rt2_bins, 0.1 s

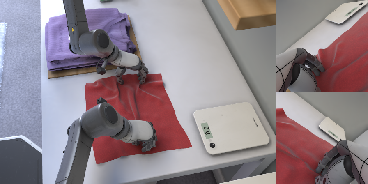R 660 -129 16, 3 0 -100, 100 -2 3, 6, tips 17 39 133, 24 61 135, 6 62 135, -11 56 132. L 672 126 16, 2 0 -100, -100 2 -2, 55, tips 13 -18 134, 25 -90 136, 6 -88 136, -11 -86 131. Base. Camera 559 -537 868, 12 58 -81, 98 -19 2

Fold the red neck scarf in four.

0 128 128 128 128 128 128 232 128 128 128 128 128 128 128 128 128 128 128 128 129 128 128 128 127 128 148 128 128 128 128 131 128 128 131 128 128 131 128 128 128 128
